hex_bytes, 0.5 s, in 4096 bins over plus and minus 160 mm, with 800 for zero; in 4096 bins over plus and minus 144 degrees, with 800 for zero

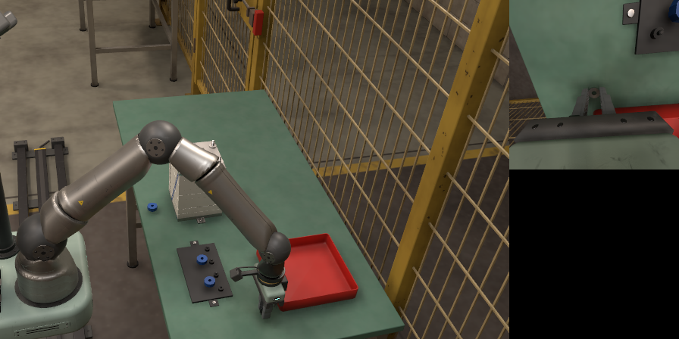R 147 1263 1053, 0 100 0, -30 0 95, 20. Base. Camera 1281, 6 61 79, 100 -10 0

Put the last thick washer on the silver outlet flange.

8CBAE64FD800800800FF2800800800
